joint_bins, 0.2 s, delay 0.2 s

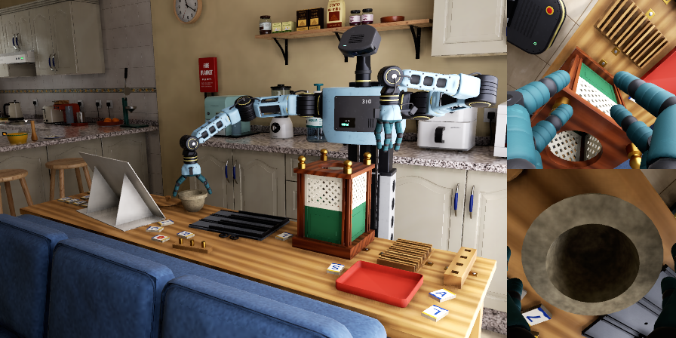R joints 93 83 -126 59 -71 63 24, 358 -659 75, -1 0 -100, -61 79 1, 112, tips 18 -77 124, 19 77 125, -19 77 125, -19 -76 125. L joints 108 52 -89 114 106 -99 -84, 414 180 333, 0 0 -100, 84 54 0, 38, tips 18 27 131, 19 -27 131, -19 -27 131, -19 27 131. Torso joints 718. Base. Camera 1854 474 556, -86 -47 -20, -48 88 -2

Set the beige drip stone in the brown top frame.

127 127 128 127 129 128 128 245 128 130 129 128 126 128 128 127 128 128 131 129 128 128 128 128 128 128 128 86 128 128 128 128 128 128 128 128 128 128 128 128 128 128 128 128
